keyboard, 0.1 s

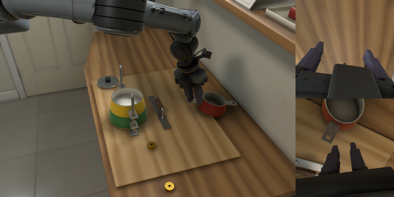R 164 574 744, 26 97 2, 75 -19 -63, 26. L -8 554 1394, 0 100 0, 99 0 -11, 94. Base. Camera 673, 0 61 79, 100 0 0

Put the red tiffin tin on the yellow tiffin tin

R> d22 f1 w2 e7
